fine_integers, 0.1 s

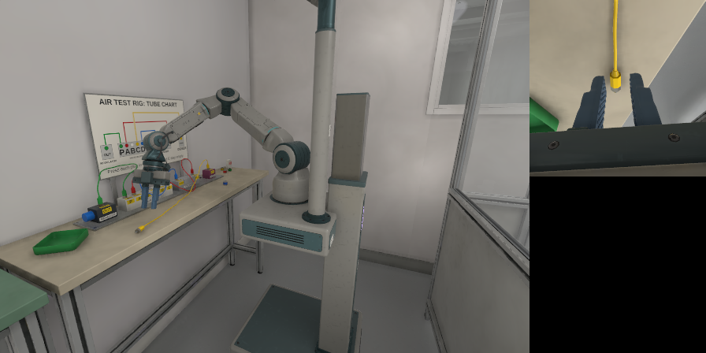R 469 317 72, -7 33 -94, -92 -39 -7, 23. Base. Camera -229 847 376, 42 -87 -25, -90 -43 -1
46870,31716,7167,-24074,15795,3541,2286,0,0,0

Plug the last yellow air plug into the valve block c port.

46508,34804,6020,-23143,16558,4737,2286,-8,-1,1
